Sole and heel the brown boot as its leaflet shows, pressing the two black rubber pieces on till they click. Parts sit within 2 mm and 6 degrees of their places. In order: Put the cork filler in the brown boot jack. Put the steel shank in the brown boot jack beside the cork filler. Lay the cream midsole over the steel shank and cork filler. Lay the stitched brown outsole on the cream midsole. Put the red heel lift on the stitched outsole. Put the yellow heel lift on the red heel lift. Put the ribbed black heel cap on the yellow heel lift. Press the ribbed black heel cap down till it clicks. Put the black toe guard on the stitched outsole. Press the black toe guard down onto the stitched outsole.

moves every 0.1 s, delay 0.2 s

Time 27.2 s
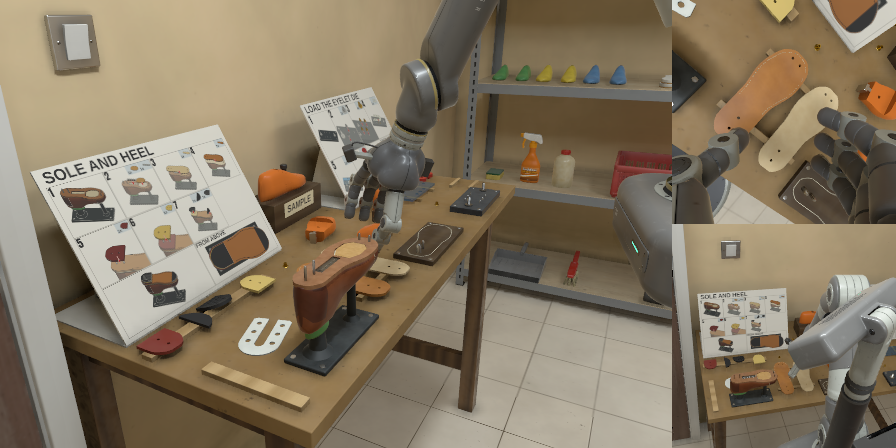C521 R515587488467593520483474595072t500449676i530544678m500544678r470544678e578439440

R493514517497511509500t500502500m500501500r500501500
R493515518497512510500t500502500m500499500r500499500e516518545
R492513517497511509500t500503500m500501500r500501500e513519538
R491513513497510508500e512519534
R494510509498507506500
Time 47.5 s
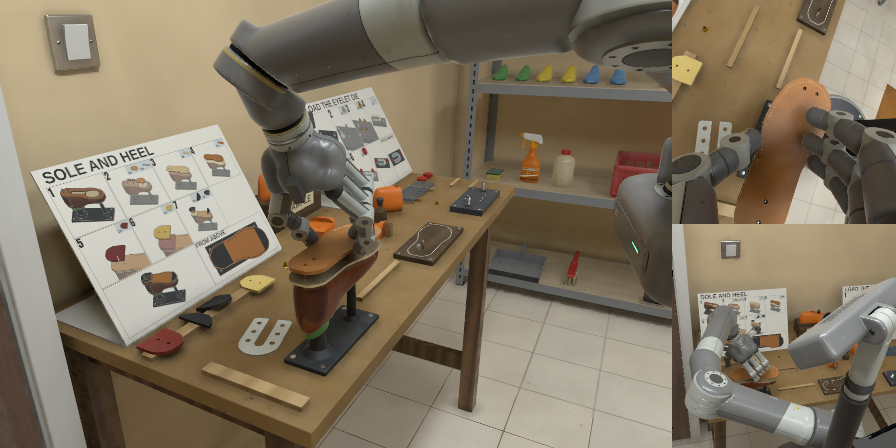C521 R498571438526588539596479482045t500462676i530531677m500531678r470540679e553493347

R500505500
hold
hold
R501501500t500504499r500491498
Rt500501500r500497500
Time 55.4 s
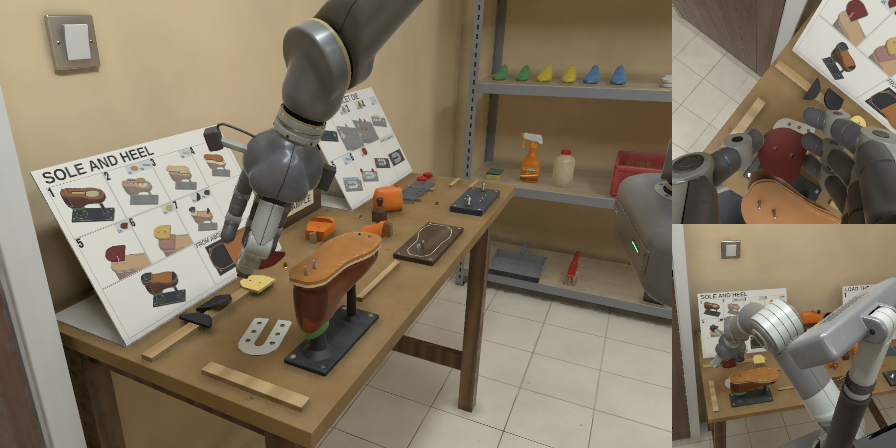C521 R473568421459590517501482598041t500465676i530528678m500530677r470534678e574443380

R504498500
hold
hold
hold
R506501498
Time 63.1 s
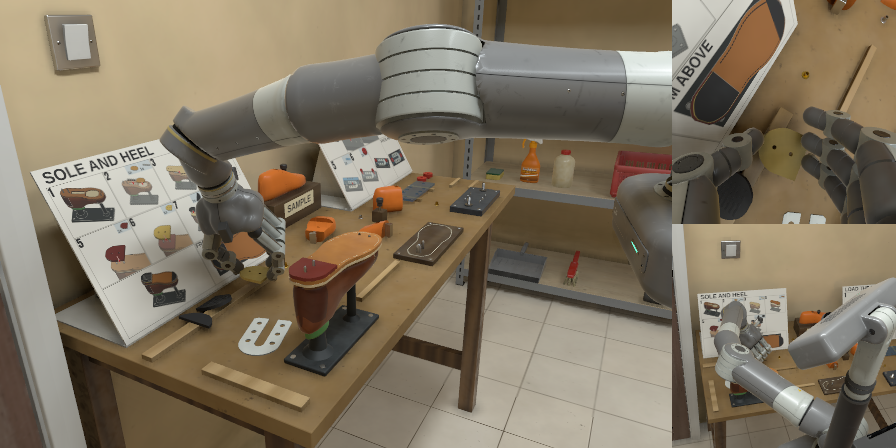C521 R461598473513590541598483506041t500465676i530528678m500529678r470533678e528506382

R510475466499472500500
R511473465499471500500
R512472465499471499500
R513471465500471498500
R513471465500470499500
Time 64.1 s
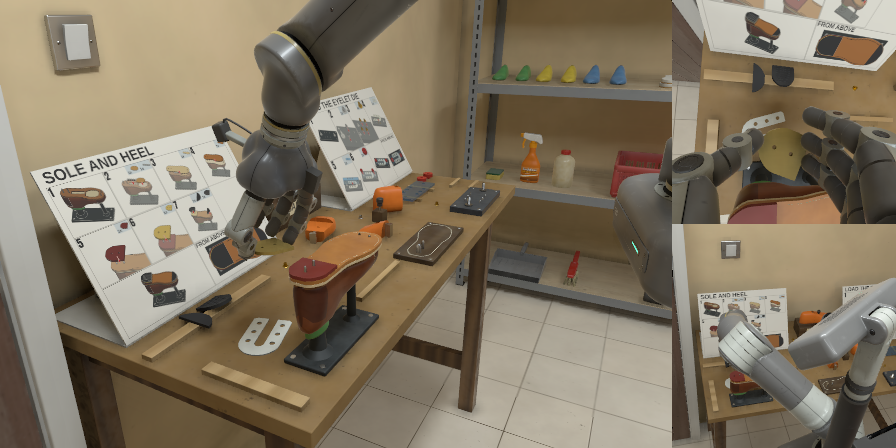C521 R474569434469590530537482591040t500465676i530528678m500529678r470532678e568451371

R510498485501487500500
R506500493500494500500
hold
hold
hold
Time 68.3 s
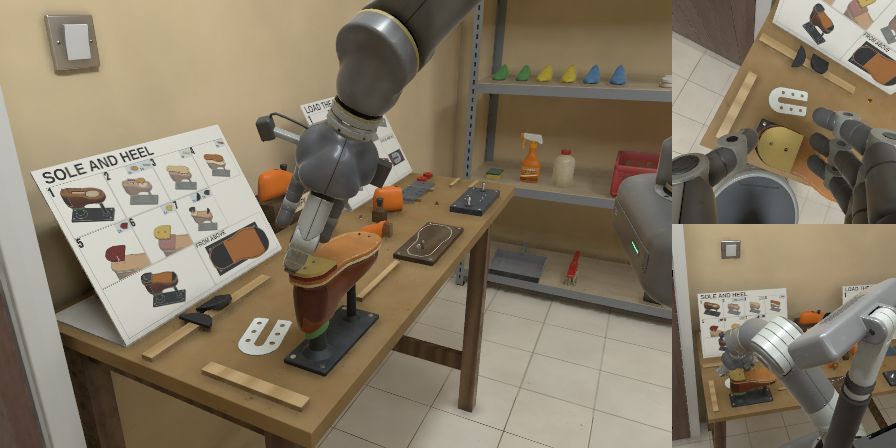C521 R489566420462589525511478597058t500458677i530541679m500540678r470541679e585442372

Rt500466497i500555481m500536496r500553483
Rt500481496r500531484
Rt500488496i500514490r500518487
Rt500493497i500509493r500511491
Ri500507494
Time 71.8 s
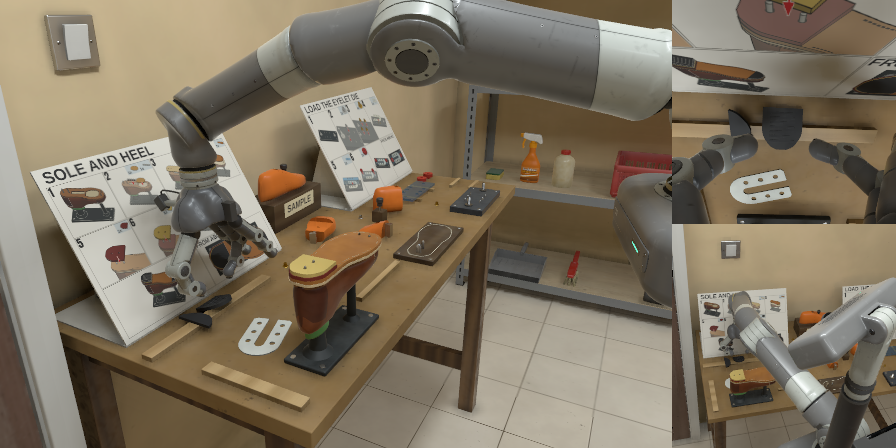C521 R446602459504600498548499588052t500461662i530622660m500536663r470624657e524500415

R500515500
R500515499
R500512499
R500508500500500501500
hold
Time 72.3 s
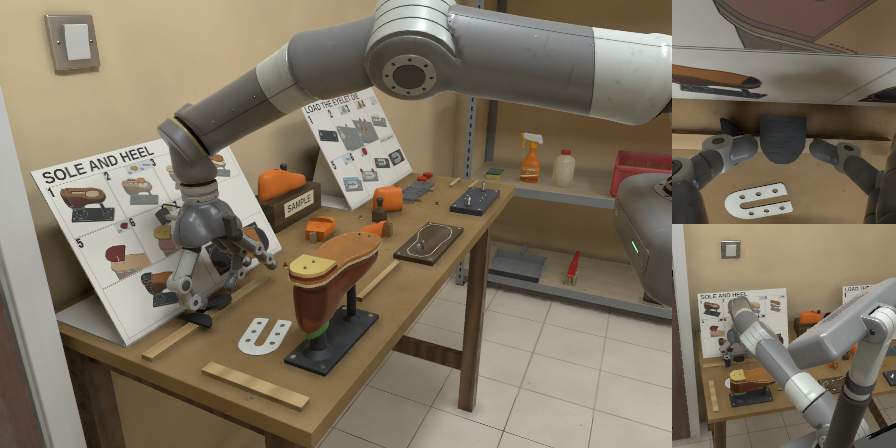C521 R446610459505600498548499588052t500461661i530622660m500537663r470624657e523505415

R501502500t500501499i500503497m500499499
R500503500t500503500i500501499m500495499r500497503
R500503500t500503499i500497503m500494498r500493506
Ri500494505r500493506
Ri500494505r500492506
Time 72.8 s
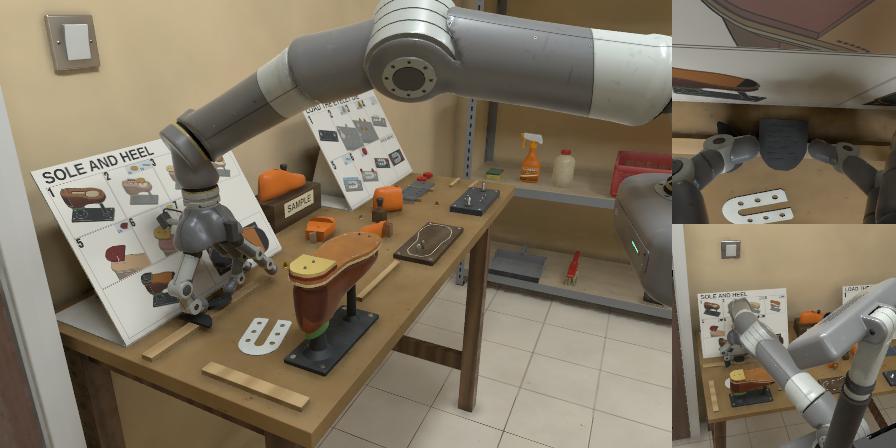C521 R446611459503600498548500588046t500464660i530620661m500533662r470622660e523505415

Rt500501500i500494504r500492506
Rt500504498i500496503m500495497r500492506
Ri500498501r500492505
Ri500501499r500493505
Rm500497499r500494503
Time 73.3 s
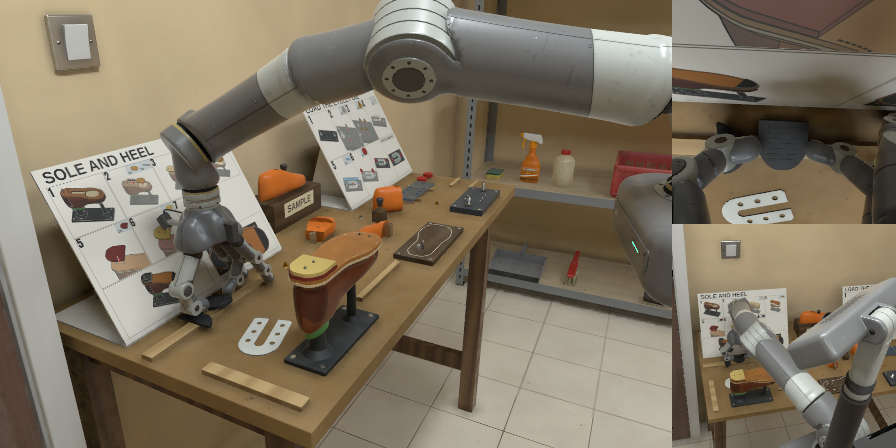C521 R446611459504600498548500588043t500465658i530610669m500531660r470611668e523505415

Rr500495503
R500499500r500497501
R501492499500501500500i500504497r500496502
R502482497500504500500
R506469491502513500500t500505499m500495499r500497501
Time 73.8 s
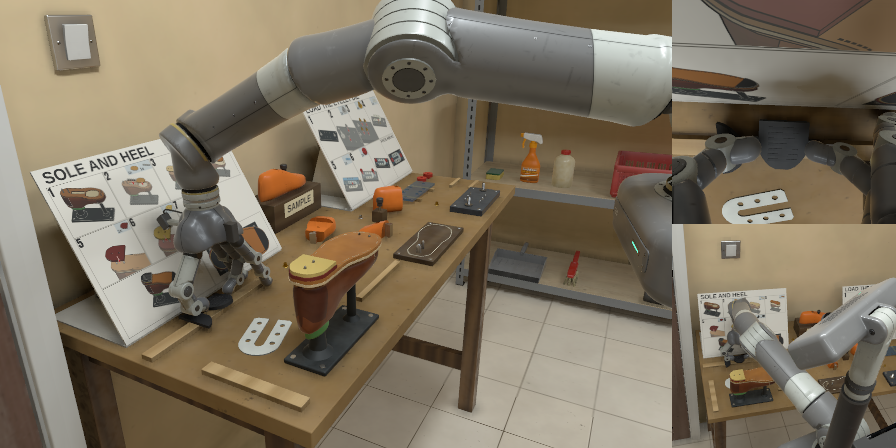C521 R446610459504600498549500587043t500465658i530606671m500531660r470603672e523504415

R511460485504522500500
R514455481505528500500
R516454480505531499500e513473461
R518455479505531499500e515476460
R520456477505531500500e518477460
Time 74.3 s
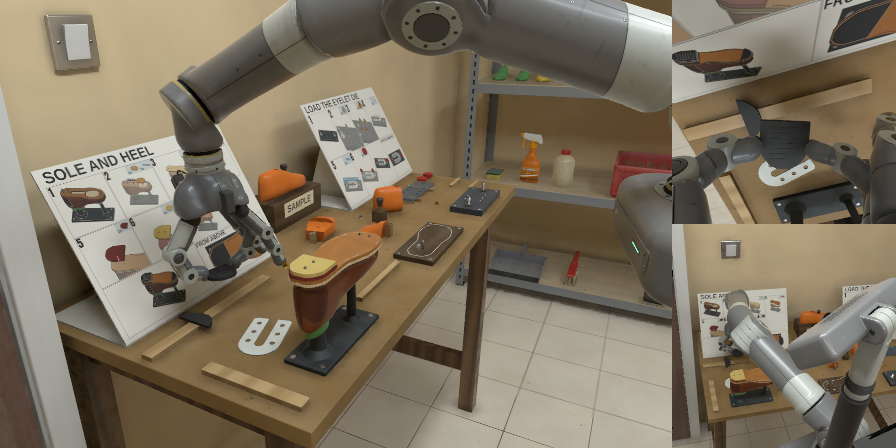C521 R452589452503600503580495560043t500466658i530606672m500532661r470600673e529488399

R524459475505532501500
R527464474505532501500
R531472470505533501500
R533481466505534501500
R532494464504533501500
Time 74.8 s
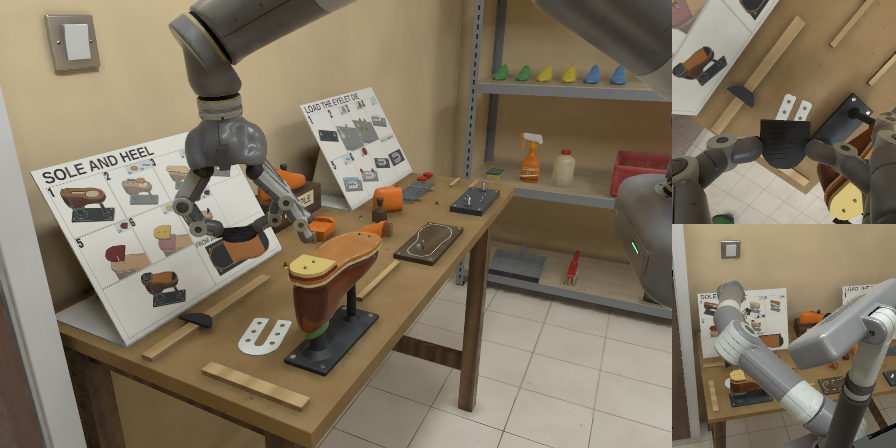C521 R464570440503600509600496509043t500466658i530606672m500532661r470600673e539478381

R529503466504530500500
R522508474504523500500
R514508482503515500500
R507504491501507499500
R502501498500502499500
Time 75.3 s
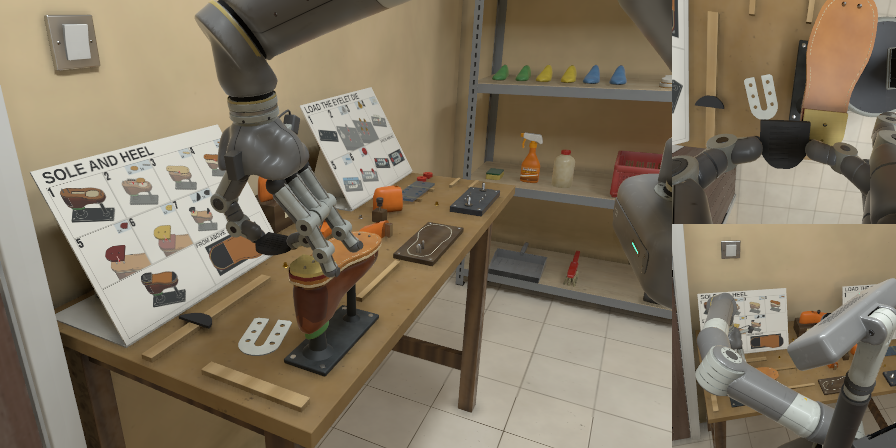C521 R480569422506599514589501455043t500466658i530606672m500532661r470600673e553479355

hold
hold
R506501500499500500500
R512502499
R519503499498500501500
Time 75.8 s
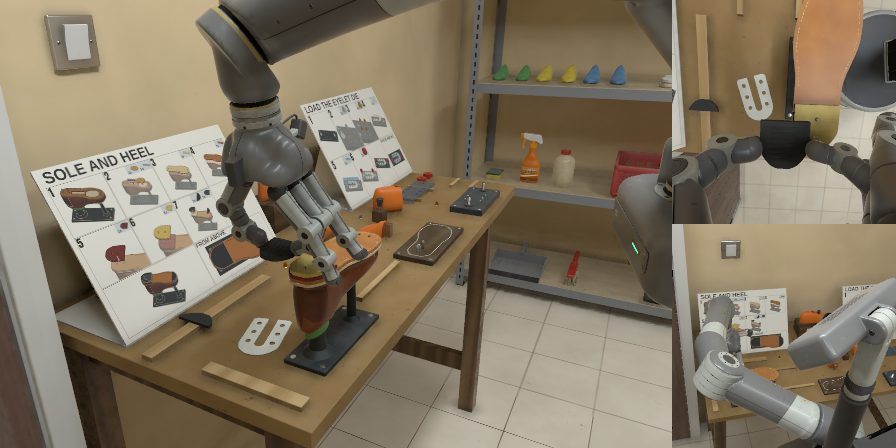C521 R481570422507599514589500454043t500466658i530606672m500532661r470600673e553480355

R522504498497500501500
R519505498498500501500
R512506499
hold
R501501500
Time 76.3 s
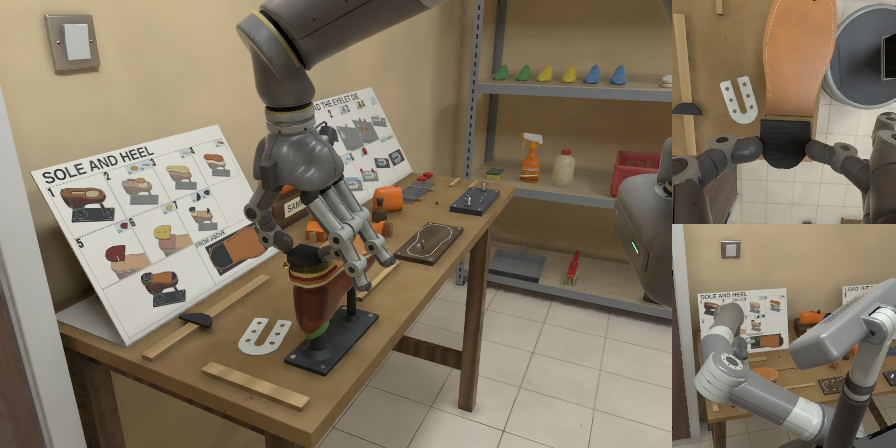C521 R490572421505599511588500453043t500466658i530606672m500532661r470600673e559476352

hold
hold
R500501500
R500502501499500500500
R500502501
R500503500
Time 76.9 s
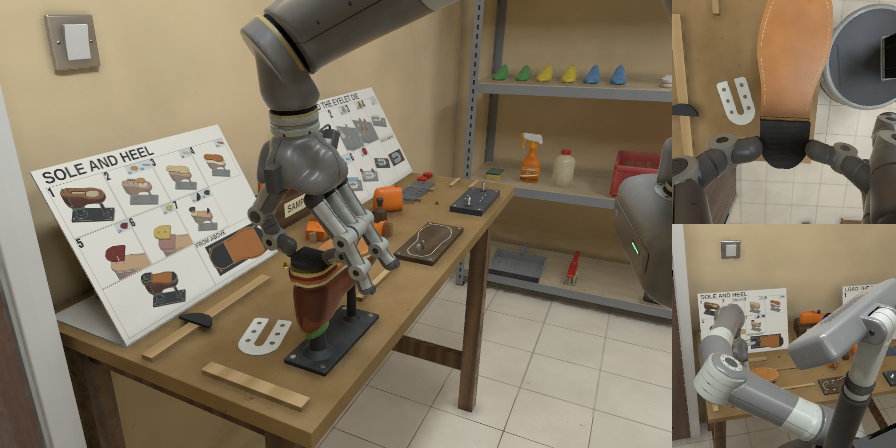C521 R491573421506599511588500453043t500466658i530606672m500532661r470600673e559476352

hold
hold
R500500500t500503499i500504497m500495499
R500499500t500501500i500501499m500498500
Rt500499500i500501500m500501500
R500498500t500498500m500502500
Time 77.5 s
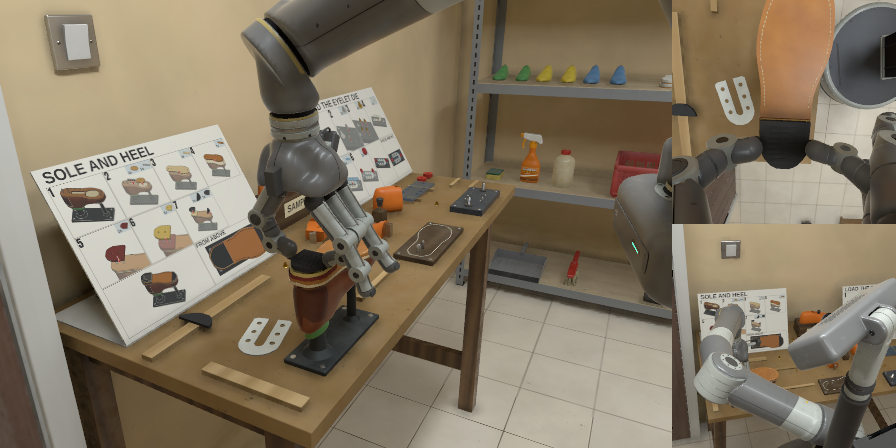C521 R491573421506599510588500453043t500466659i530605672m500532661r470600673e559476352

R500493501t500496500m500504501
R500488501t500495503i500508494m500504503r500509495
R501487500i500513491m500503502r500514492
R501488500t500498502i500513490r500515491
R500492500i500511491r500513491
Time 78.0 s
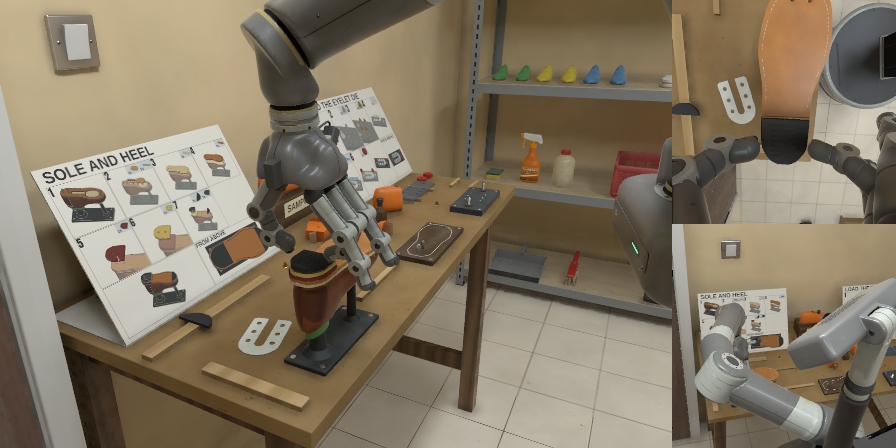C521 R491570421505599510588500453051t500462660i530609669m500536663r470604671e560474353

Ri500505496r500511492
Rr500508494
Ri500505496r500504496
R501501499i500504496
R506503495r500502498
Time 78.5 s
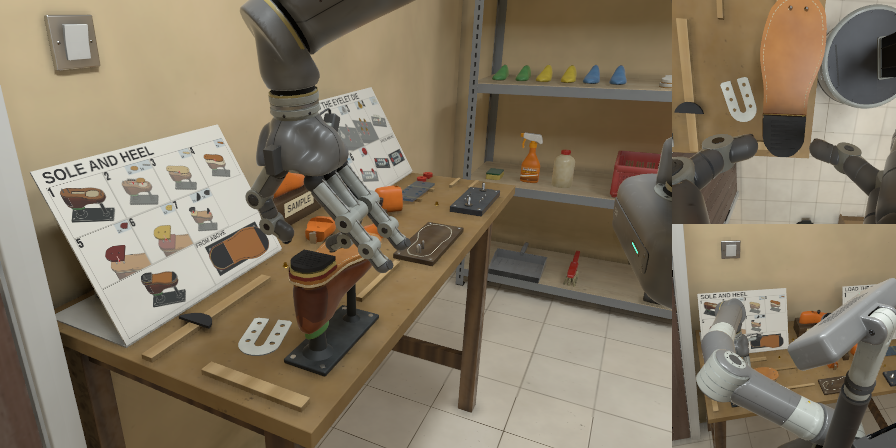C521 R491567421505599510588500453052t500461662i530621660m500537663r470624658e561473353

R513506491i500503497
R517509489i500505496
R517511489
R510510493i500502498
R503508497
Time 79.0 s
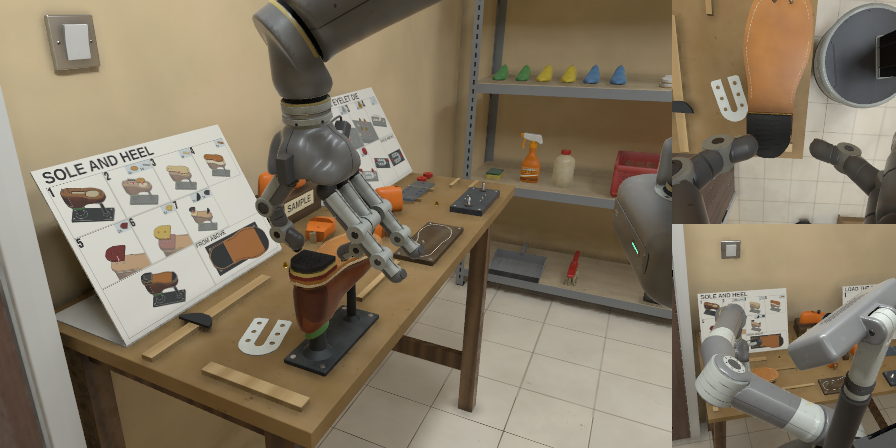C521 R496570418505599510589500453052t500461661i530622659m500537663r470622659e564473349

R500508500
R501510500
hold
R502506499
R501502499t500499503
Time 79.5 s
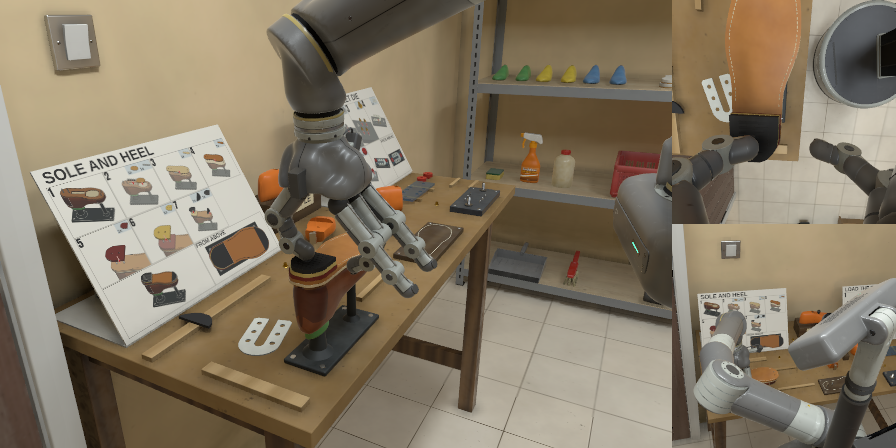C521 R498573416504599511588501453051t500462659i530624657m500537663r470623659e566474347

R501496499t500499504
R501492499
R500489500
R500492500t500500499
Rt500501499
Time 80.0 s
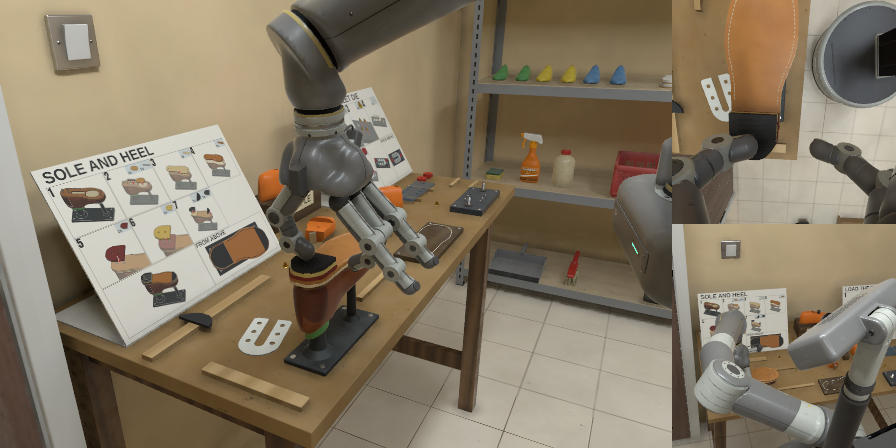C521 R499571416505599510589500453053t500461662i530624657m500537663r470623659e567472348

hold
hold
R491498504500495500500t500504496m500496497r500502498
R481497508499488499500t500511497m500488497
R468497514497479499500
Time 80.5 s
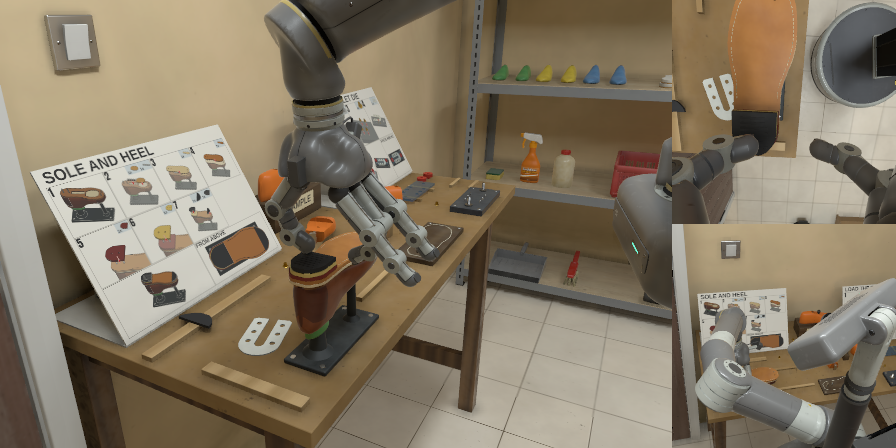C521 R497569416505599510590500456050t500463661i530624657m500536662r470623659e566472349

R459498519496472499500t500499500i500499501m500499498r500502498
R454501522496468499500t500502499i500494505m500495498r500498501
R453505524497466499500t500503500i500500499m500498500r500504496
R453509526497465500500i500502498m500497501r500505496
R455514527496465501500r500508493
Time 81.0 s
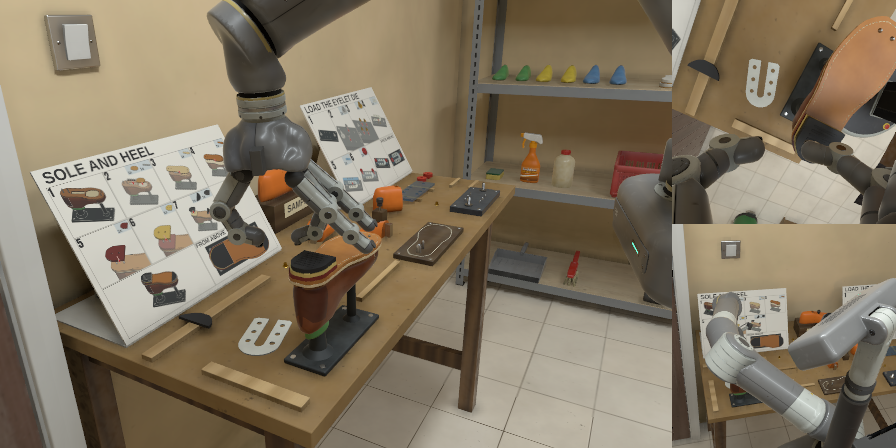C521 R478569425505600507600495501034t500469658i530621660m500526659r470619662e554470364

R458522526496466501500r500504496
R462530524497467501500r500501499
R466537521497469502500
R471541519497472503500
R476543517498476502500
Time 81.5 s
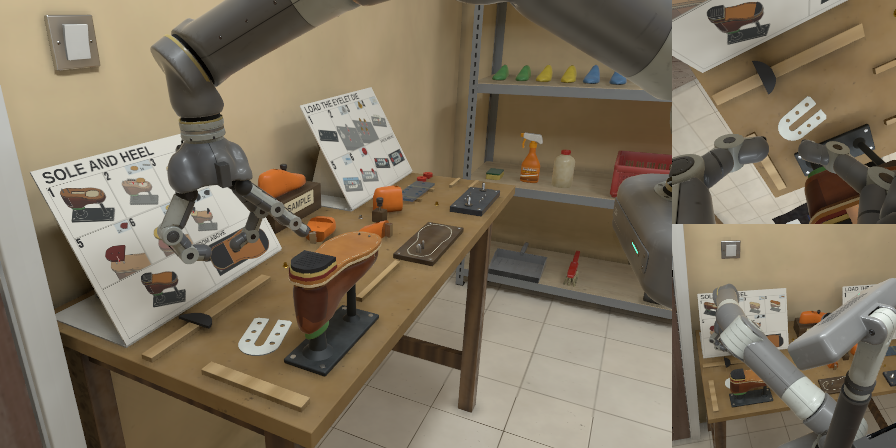C521 R453582439503600503575496566029t500473658i530625657m500525660r470625656e533482392

R480542514499479502500
R486534509499485502500
R491523506499490502500
R496511503
R499504501
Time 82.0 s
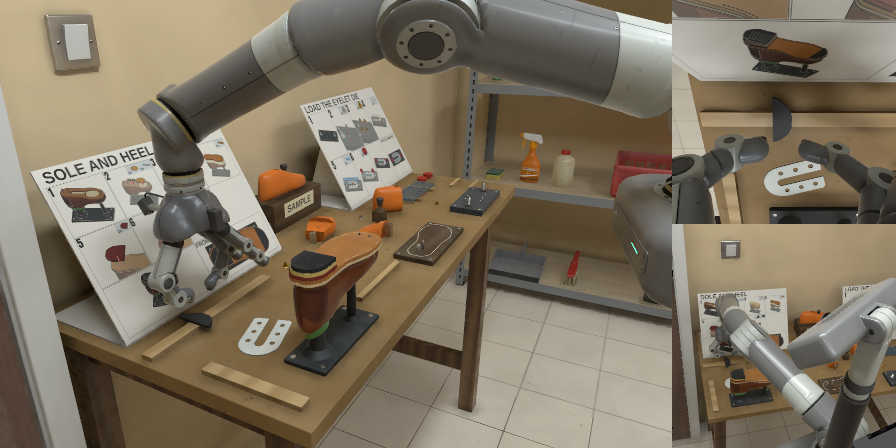C521 R443601445501600500549499587029t500473658i530625657m500525660r470625657e526496404

hold
hold
R500506499e499505496
R500512499
R500516500
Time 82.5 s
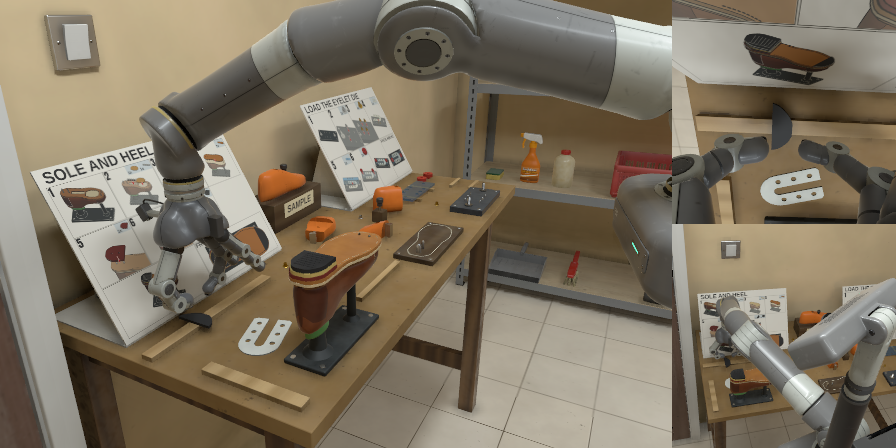C521 R443603446500600500547500588029t500473658i530625657m500525660r470625657e525498405

R499516501
R500513500
R500510500t500504500m500496500
R501506500t500512500m500489500
R500503500t500502499i500498502m500497499r500498502
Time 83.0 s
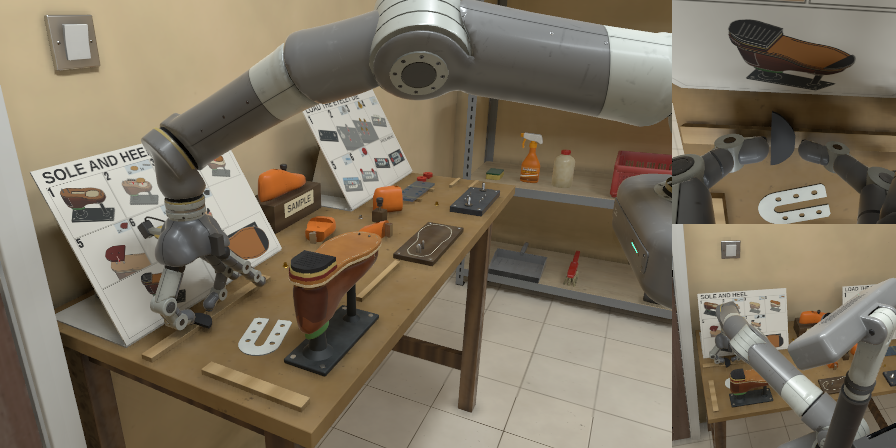C521 R442611446500600500547500588027t500473658i530625657m500524660r470625657e524503405

Ri500500501m500499500r500499500
Rt500499499i500498502m500496498r500499501
Rt500501499i500495504r500496503
Ri500494505r500496503
R501499500t500502499i500496503m500496499r500495504
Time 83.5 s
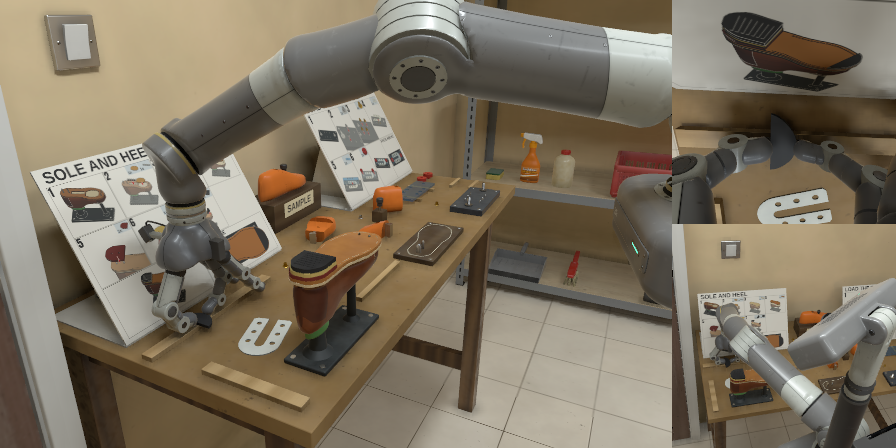C521 R442612446500600500547500588019t500476658i530621661m500519660r470622660e524504405

R502492501r500492506
R506482501i500501499r500493505
R519474504
R533470507r500496503
R540468508r500496502
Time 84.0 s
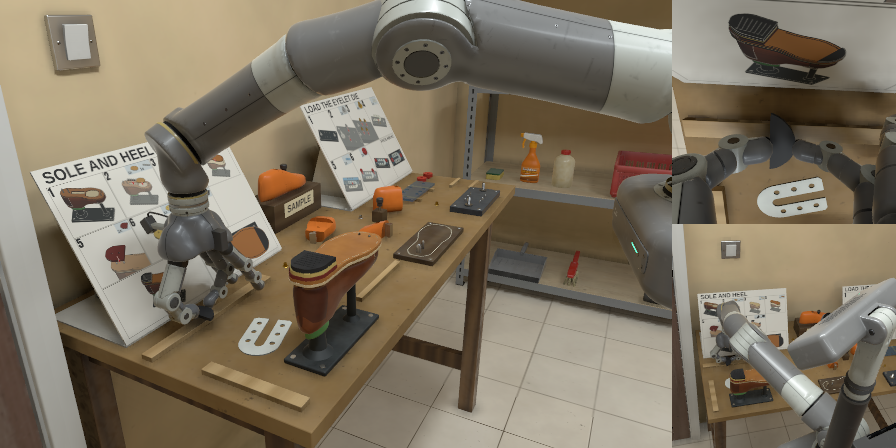C521 R446605446500600500547500588019t500476658i530612667m500518660r470612667e526496403

R542467508
R543466508
R543465509
R542465509
R541466509
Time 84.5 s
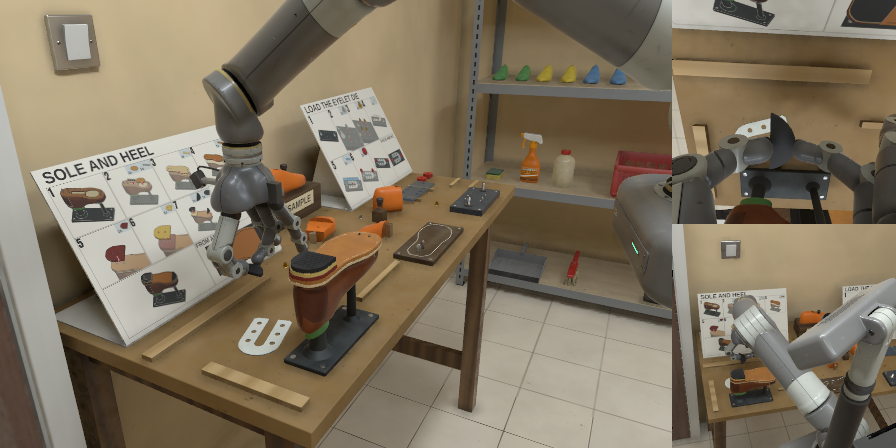C521 R467589451499600500547501588019t500476658i530612668m500518660r470608669e536475399

R541470507e526469495
R540475506
R533484503
R523492501
R512498501
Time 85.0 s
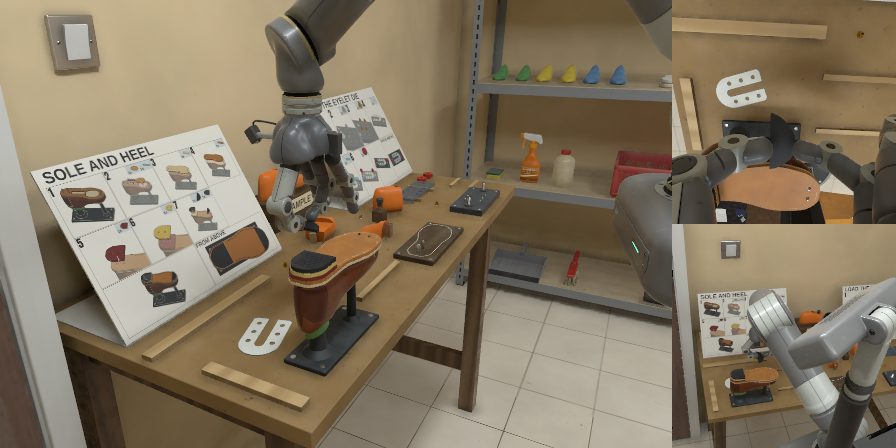C521 R490572455499600500547501588019t500476658i530612668m500518660r470608669e554453397

hold
hold
hold
R506500499
R513501499
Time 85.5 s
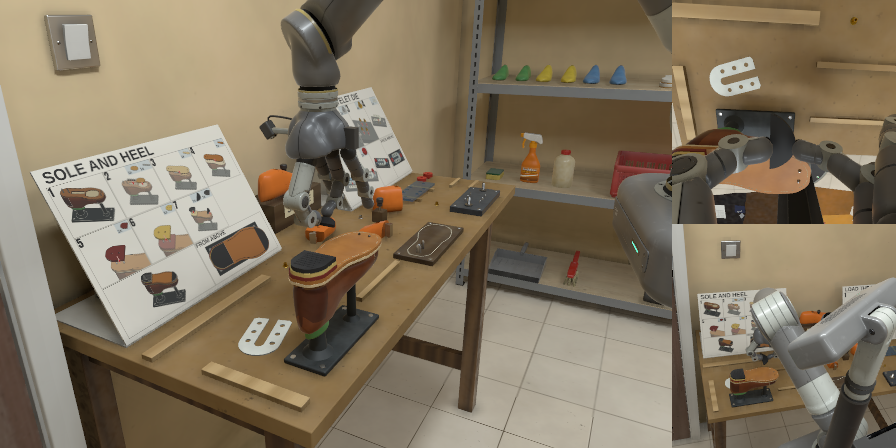C521 R493572455500600500547500588019t500476658i530612668m500518660r470608669e555451397

R521503498
R526504498
R528505497
R526505497
R520505498
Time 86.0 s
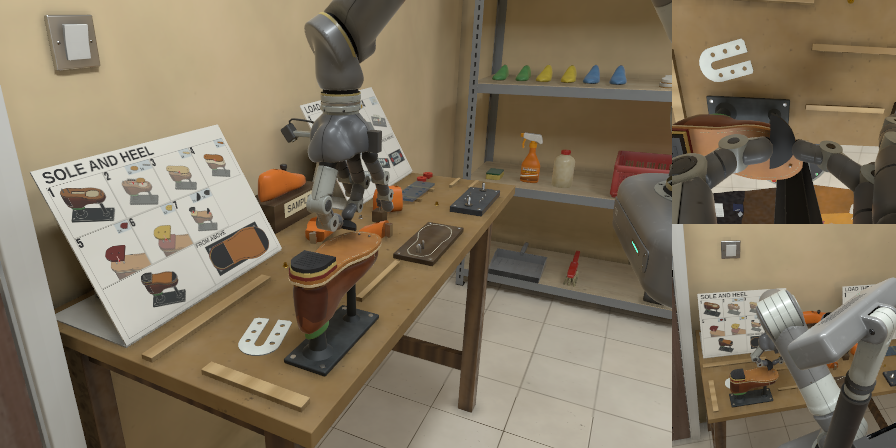C521 R505574454500600500547500588019t500476658i530612668m500518660r470608669e561446397

R513505499
R506504500
hold
hold
hold
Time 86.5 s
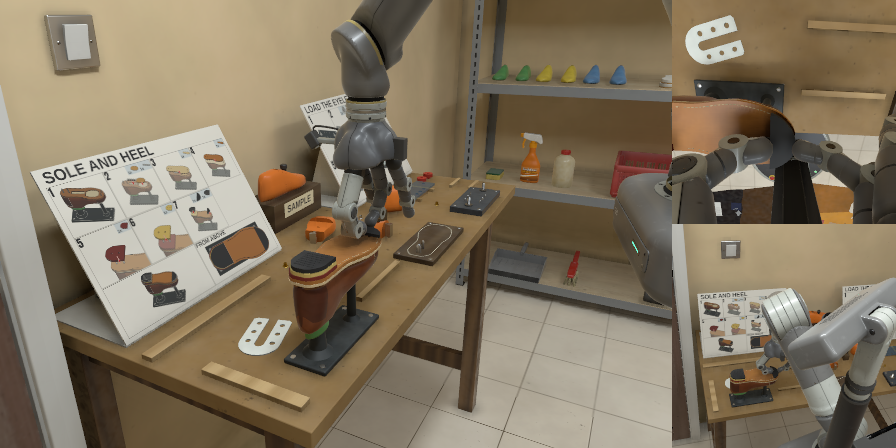C521 R511576453500600500547500588019t500476658i530612668m500518660r470608669e564445397

R500500500
R500501500
R500503500
R500503500
R500502500
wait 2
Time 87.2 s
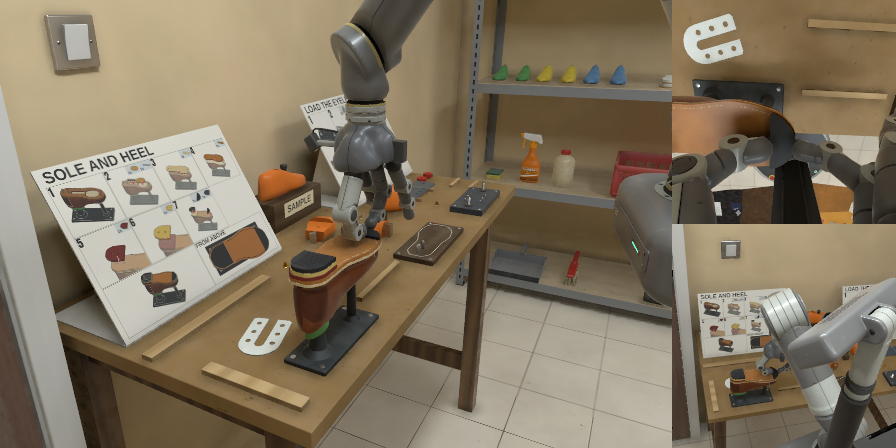C521 R511577453500600500547500588019t500476658i530612668m500518660r470608669e563445397

R502497500500500501500
R505493501501500502500
R512492506
R517494512501500500500
R515497512
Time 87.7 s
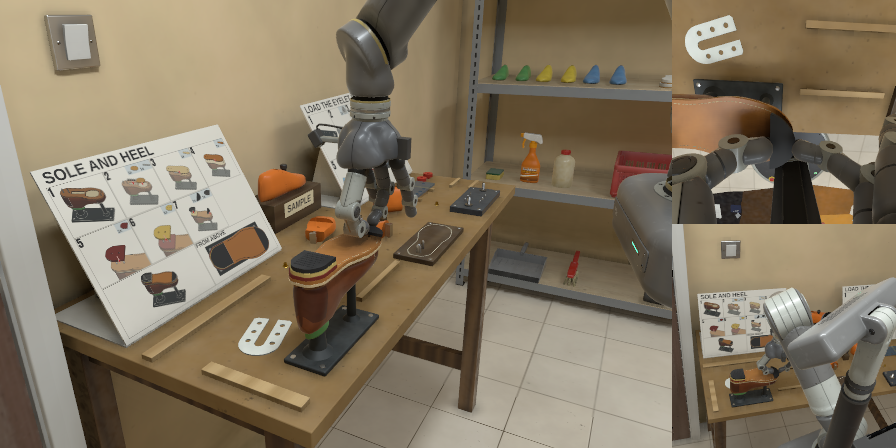C521 R514574454498600501547500588019t500476658i530612668m500518660r470608669e567443398

R511498509501500500500
R506499505
hold
R500500500
hold
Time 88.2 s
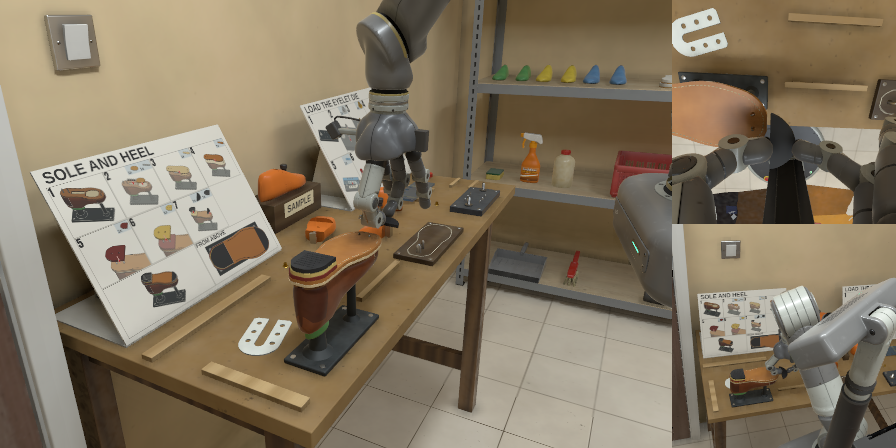C521 R519573459498600502547499588019t500476658i530612668m500518660r470608669e569441400

R499500499
R496501497
R491501494499500499500
R486502491
R483503489499500499500
